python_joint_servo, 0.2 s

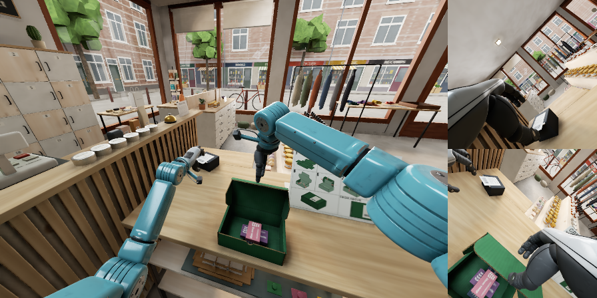R joints 103 -6 -78 48 68 -88 53, 599 35 1080, -25 1 -97, 97 -1 -25, 43, tips 15 18 124, 21 75 125, 4 76 125. L joints 39 11 1 94 6 -47 4, 695 308 1031, 67 5 -74, -74 -5 -67, 61, tips 15 -9 125, 21 -85 126, 4 -84 126. Torso joints 307. Base. Head 17 26. Camera 156 27 1393, 86 26 -44, 29 -96 0
right.servo_j([1.791, -0.098, -1.365, 0.837, 1.188, -1.541, 0.925])
right.gripper.move(0.043)
right.move_thumb(0.015, 0.018, 0.124)
right.move_index(0.021, 0.075, 0.125)
right.move_middle(0.004, 0.076, 0.125)
left.servo_j([0.674, 0.200, 0.020, 1.638, 0.111, -0.813, 0.072])
left.gripper.move(0.061)
left.move_thumb(0.015, -0.009, 0.125)
left.move_index(0.021, -0.085, 0.126)
left.move_middle(0.004, -0.084, 0.126)
torso.move(0.307)
base.move(0.000, 0.000, 0.000)
head.move(0.297, 0.460)

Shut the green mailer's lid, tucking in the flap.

right.servo_j([1.763, -0.088, -1.394, 0.855, 1.184, -1.505, 0.942])
right.move_thumb(0.015, 0.017, 0.124)
right.move_index(0.021, 0.076, 0.125)
left.servo_j([0.676, 0.200, 0.020, 1.639, 0.111, -0.814, 0.072])
left.move_thumb(0.015, -0.008, 0.125)
left.move_index(0.021, -0.084, 0.126)
head.move(0.298, 0.458)
